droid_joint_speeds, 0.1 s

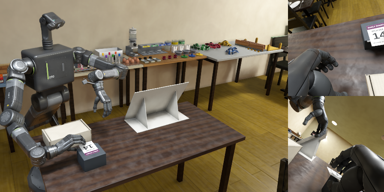R joints 44 33 -34 44 140 -81 -104, 552 -207 80, 19 80 -58, 13 56 82, 28, tips 15 25 124, 21 69 125, 4 68 126, -12 70 122, -28 71 109. L joints 75 28 -75 112 46 -84 87, 474 9 162, -7 -26 -96, -99 -5 9, 61, tips 15 -9 125, 21 -85 126, 4 -85 125, -12 -86 121, -28 -88 109. Torso joints 273. Base. Camera 1541 -916 885, -57 72 -40, 78 63 3

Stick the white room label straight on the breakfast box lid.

[0.00, 0.00, 0.00, 0.00, 0.00, 0.00, 0.00, 0.75, -0.001, 0.031, 0.000, 0.000, -0.030, 0.000, 0.000, -0.041, 0.000, 0.000, -0.031, 0.000, 0.001, -0.031, 0.000, 0.00, 0.00, 0.00, 0.00, 0.00, 0.00, 0.00, 0.36, 0.000, 0.000, 0.000, 0.000, 0.000, 0.000, 0.000, 0.000, 0.000, 0.000, 0.000, 0.000, 0.000, 0.000, 0.000, 0.000, 0.000, 0.000, 0.00]
